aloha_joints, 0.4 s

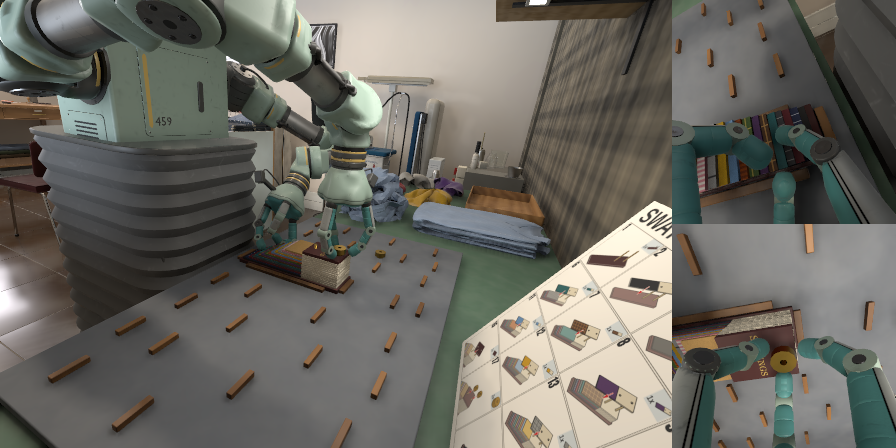R joints 102 7 -115 91 -100 79 -84, 483 12 94, 0 0 -100, 77 -64 0, 32, tips 0 -24 146, 20 12 147, -21 12 146. L joints 52 48 -83 136 -132 51 -102, 303 17 50, 1 -75 -66, -99 -9 9, 10, tips 0 -1 146, 16 -10 109, -16 -9 108. Torso joints 346. Base. Camera 693 -482 330, -39 86 -34, 90 44 8
[0.906, 0.842, -1.443, 2.378, -2.310, 0.897, -1.788, 0.07, 0.000, -0.001, 0.146, 0.016, -0.010, 0.109, -0.016, -0.009, 0.108, 1.782, 0.129, -2.003, 1.593, -1.751, 1.383, -1.463, 0.22, 0.000, -0.024, 0.146, 0.020, 0.012, 0.147, -0.021, 0.012, 0.146, 0.346, 0.000, 0.000, 0.000]

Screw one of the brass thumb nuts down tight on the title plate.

[0.897, 0.834, -1.455, 2.361, -2.316, 0.906, -1.790, 0.11, 0.000, 0.008, 0.151, 0.016, -0.009, 0.109, -0.016, -0.009, 0.108, 1.782, 0.129, -2.002, 1.590, -1.750, 1.385, -1.463, 0.16, 0.000, -0.020, 0.146, 0.016, 0.009, 0.147, -0.017, 0.010, 0.146, 0.345, 0.000, 0.000, 0.000]
